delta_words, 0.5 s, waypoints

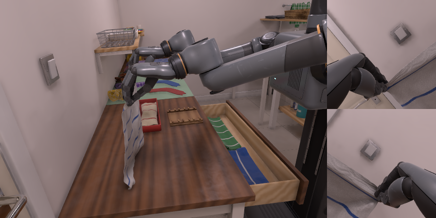R -125 198 796, -58 82 -4, -81 -58 -6, 0, tips 13 42 123, 23 45 123, 6 52 127, -13 47 121. L -103 199 533, -57 82 -5, 82 57 7, 0, tips 16 -43 123, 24 -51 125, 6 -49 124, -13 -48 121. Base. Camera 1325, -3 41 91, 100 8 0

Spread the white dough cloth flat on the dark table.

R right 26 down 26 away 3 tipaway 0t508529486i499487494m500486493r500500500 L right 27 down 26 away 2 tipaway 0t505472486i498519491m500508495r500500500 B500500500
